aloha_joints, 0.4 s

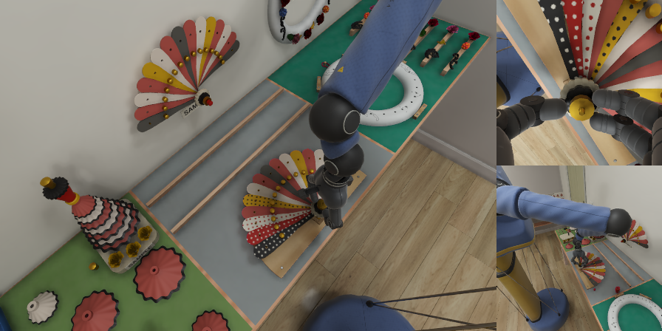R joints 78 34 -124 122 -59 -30 -155, 471 -154 845, 1 0 -100, 84 -54 1, 26, tips 0 -25 159, 15 24 160, -15 23 160. Torso joints 915. Base. Camera 377 166 1590, 40 -32 -86, -72 -69 -8
[1.368, 0.600, -2.161, 2.137, -1.035, -0.515, -2.697, 0.17, 0.000, -0.025, 0.159, 0.015, 0.024, 0.160, -0.015, 0.023, 0.160, 0.915, 0.000, 0.000, 0.000]

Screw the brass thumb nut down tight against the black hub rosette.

[1.368, 0.600, -2.161, 2.136, -1.034, -0.514, -2.708, 0.12, 0.000, -0.020, 0.159, 0.015, 0.020, 0.160, -0.015, 0.018, 0.160, 0.915, 0.000, 0.000, 0.000]
